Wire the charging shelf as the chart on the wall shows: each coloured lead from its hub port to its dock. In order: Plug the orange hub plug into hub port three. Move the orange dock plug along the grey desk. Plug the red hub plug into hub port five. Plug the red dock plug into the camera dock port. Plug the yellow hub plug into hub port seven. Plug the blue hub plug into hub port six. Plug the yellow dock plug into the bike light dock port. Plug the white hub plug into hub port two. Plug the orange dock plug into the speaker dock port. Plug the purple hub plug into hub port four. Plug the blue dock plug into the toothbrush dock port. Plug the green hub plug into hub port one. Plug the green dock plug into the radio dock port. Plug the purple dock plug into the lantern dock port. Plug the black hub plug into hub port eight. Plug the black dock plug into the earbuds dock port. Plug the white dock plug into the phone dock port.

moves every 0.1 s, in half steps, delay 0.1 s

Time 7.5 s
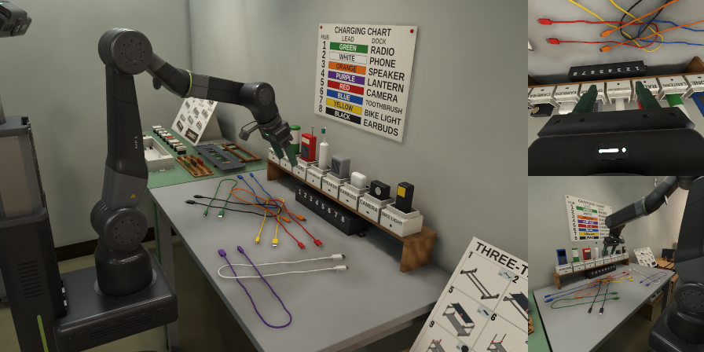C521 R524604555541589522453500588070e422519504

R502500498
hold
hold
hold
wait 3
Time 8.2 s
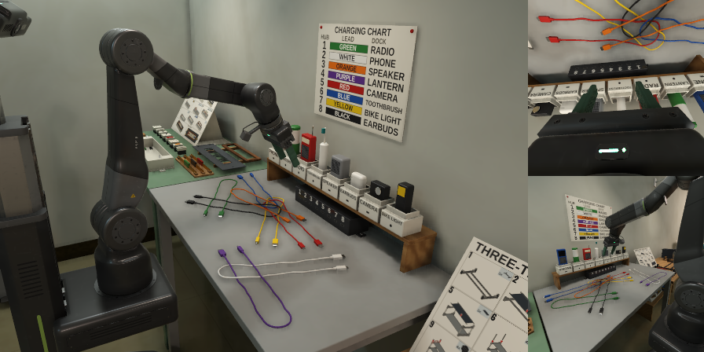C521 R525604554541588522453500589070e423519505

hold
R502512498500514498460
R507528497500530498460
R513542499500544500460
R517552495500554500466
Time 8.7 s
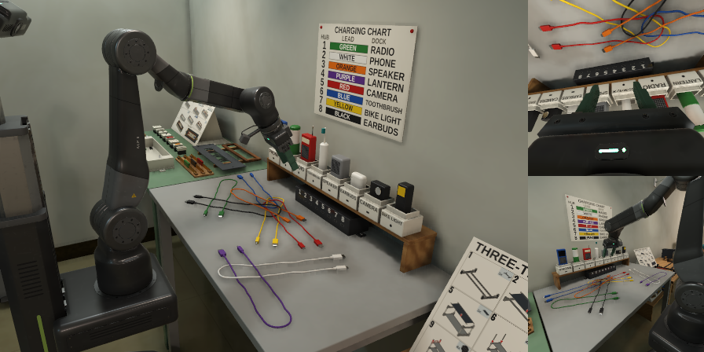C521 R526609554545588513472500596040e426520508

R517558497500560500500
R517558495500560500500
R517558497500560498500
R515558495500562498500
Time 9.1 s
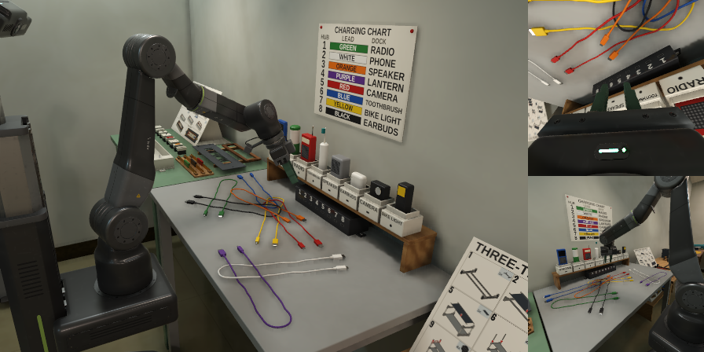C521 R531622553546588492517500598028e436524518

R513558497500562500500
R513556497500560500500
R511554496500556498500
R509550496500552498500
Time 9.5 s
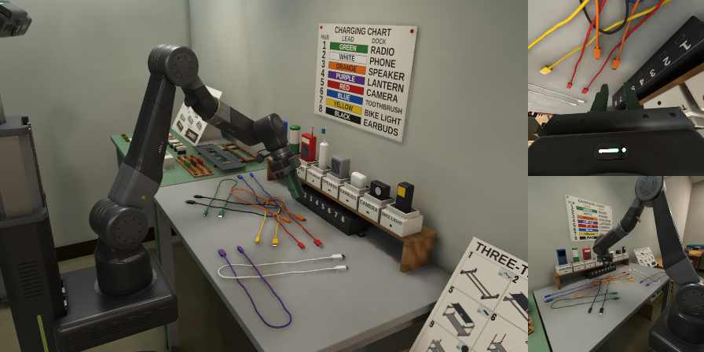C521 R534635553538588472559500581028e448531530

R507536497500540500500
R502522498500524500500
R500508498502512500500
R498502498
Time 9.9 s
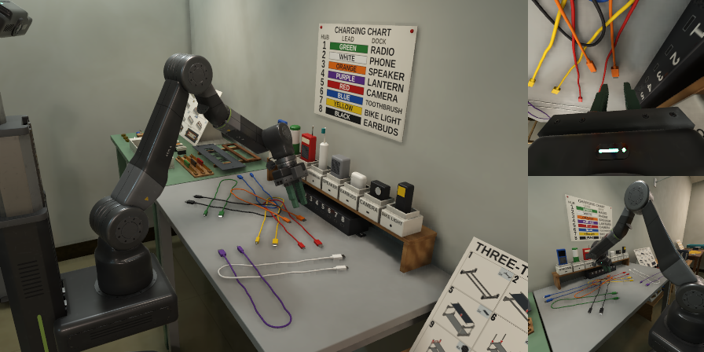C521 R535641553531588465575500566028e453536535

R498500498
hold
hold
R500510498
R500524498502500500500
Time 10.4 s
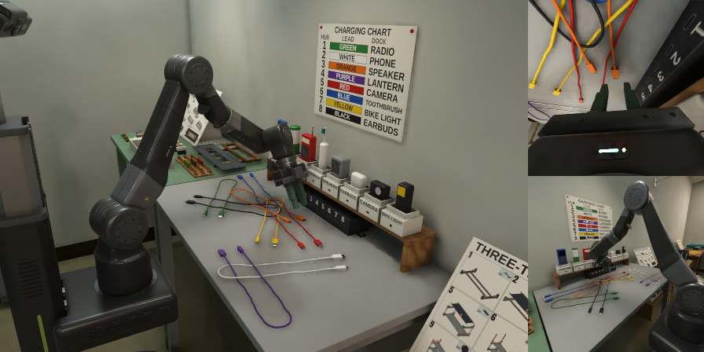C521 R535642553531588465575500566028e454536535

R498534498504502503500
R498538498
R498532498
R498520498
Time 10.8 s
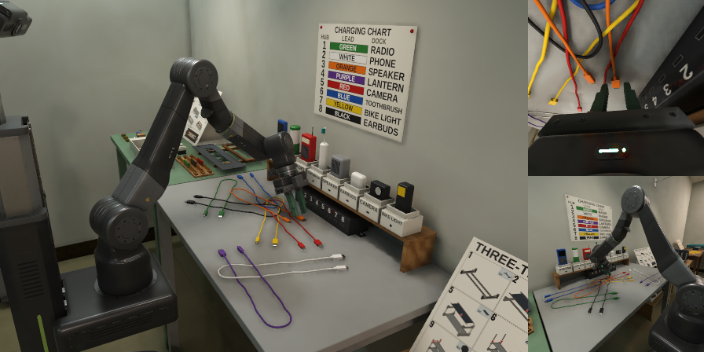C521 R535650552529589466575500566028e457539537

R498508498
hold
R500502500502500500472
hold
hold
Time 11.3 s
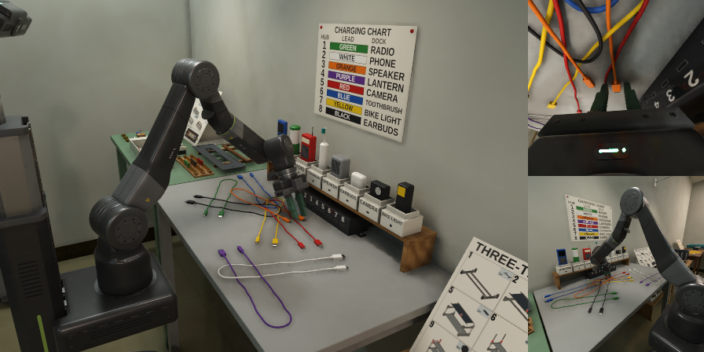C521 R535651552529589466576500566028e457539537

hold
hold
R500502500
hold
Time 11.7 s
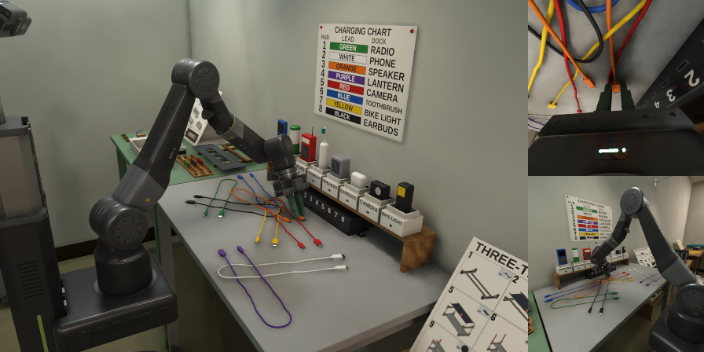C521 R535651552529590466576500566014e457539537

hold
R500478500
R500452500500496498500
R498432502500486500500
R497430504498472500500
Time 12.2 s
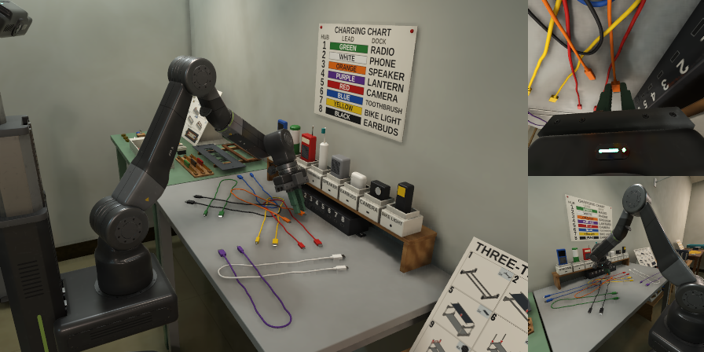C521 R535642553531590468572500569014e453535534

R496454507498456498500
R496486511498442498500
R495500513498436498500
R495502515498436498500
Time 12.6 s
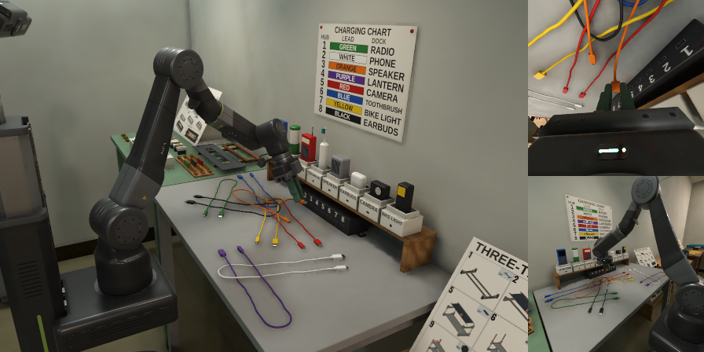C521 R534637555543589481539501592014e446530528

R493502515500436498500
R491502514500436498500
R491500514501436496500
R491504514501436496500
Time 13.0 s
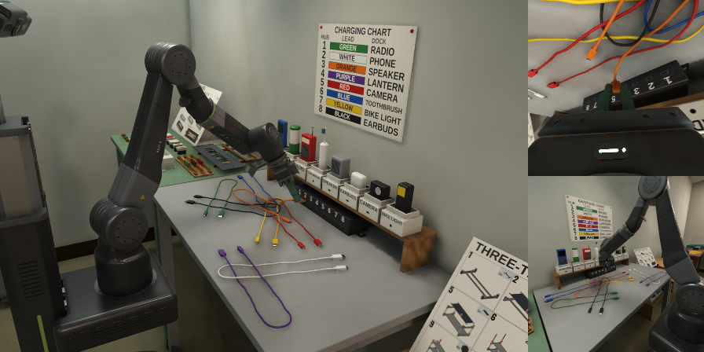C521 R533638559548588504491501600014e443527523

R493510515500438498500
R500518518500446498500
R512532519500466498500
R523540517500486500500
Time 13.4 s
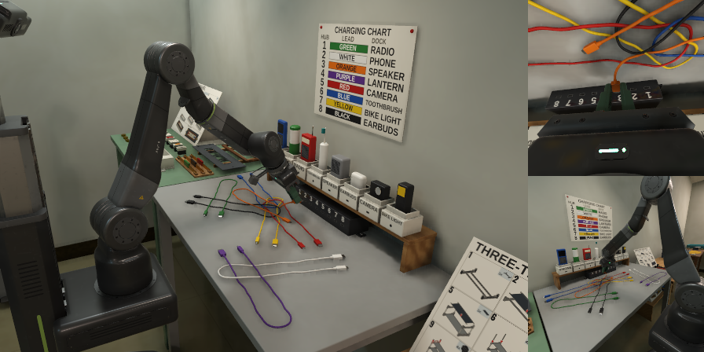C521 R533642563545587522455501589014e446528523

R526530514
R522512511
R511500504
hold
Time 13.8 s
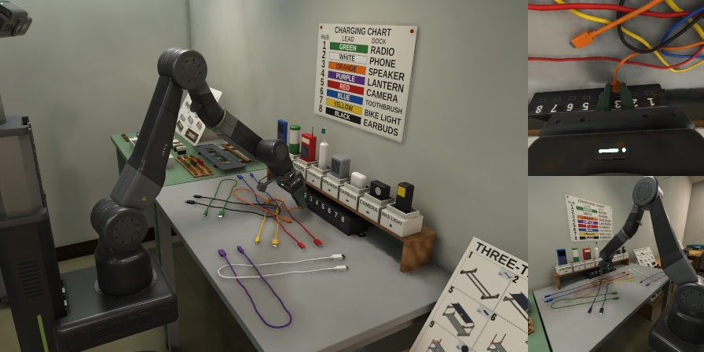C521 R538646565544587523453500588014e451531526

hold
hold
R504500503
R509498506500500498500
R509498506
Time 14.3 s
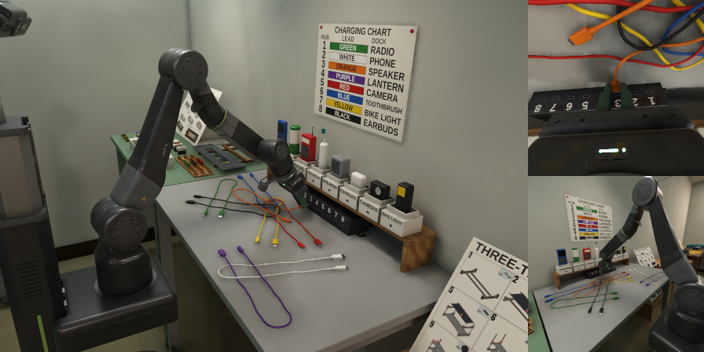C521 R539646566544587523454501589014e452532527

R509498504
R511498504
R511498504
R515498507
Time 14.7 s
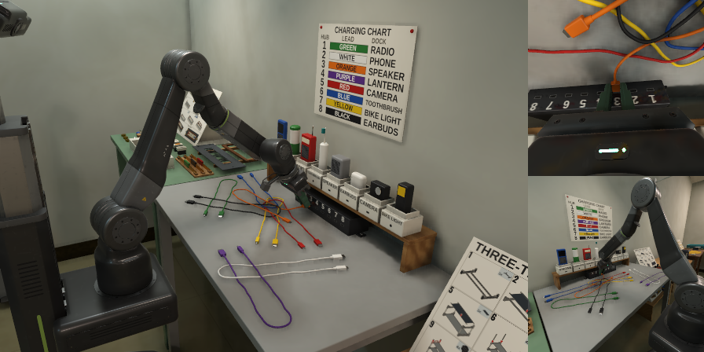C521 R541646567544587523453501589014e453533527

R519498508
R517498508
hold
hold
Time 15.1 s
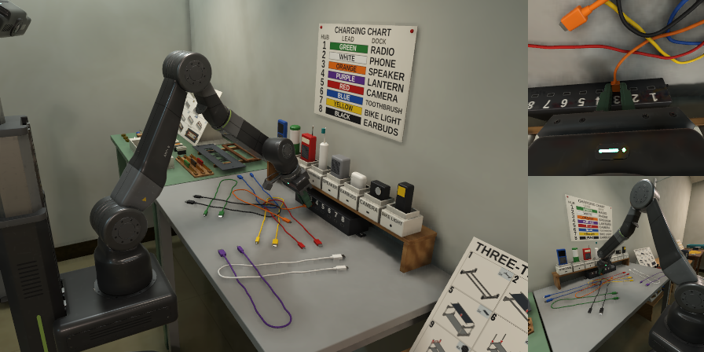C521 R542646568544587522453501588014e454533528

R504500501
R500500498
R498498498
R496498497
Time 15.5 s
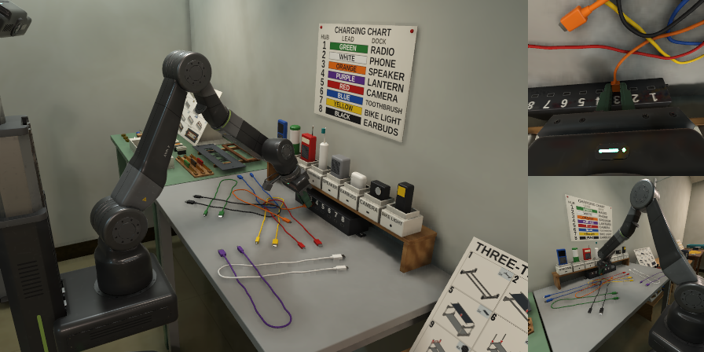C521 R542646568545587523453500588014e453533528

hold
hold
R498498498
R500498498500500500510
hold
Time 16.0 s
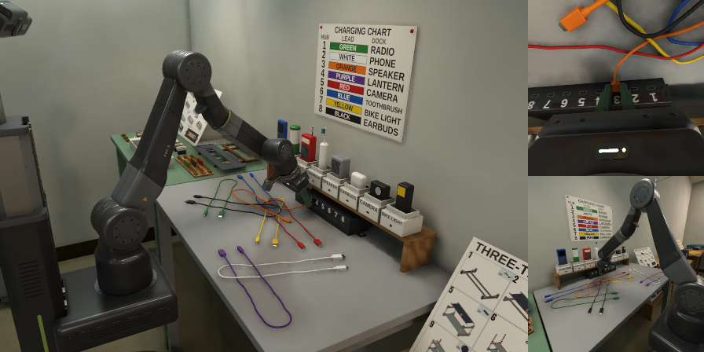C521 R542646568545586523453501588014e453533528

hold
hold
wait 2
R487482493
R476464487500504500500
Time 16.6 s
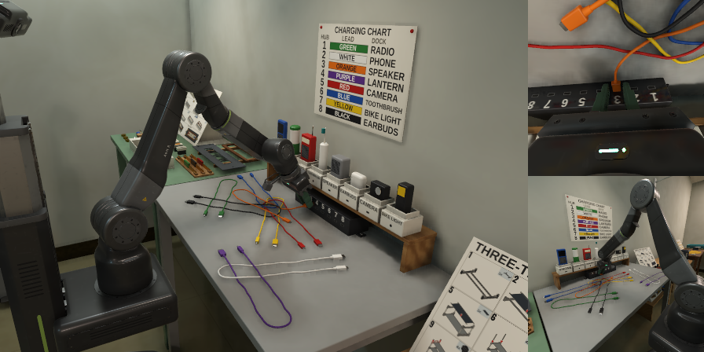C521 R542646567545586523453501588024e452532527

R470466477500526500500
R469480471500548502500
R472492470500558502500
R474498468500562500500
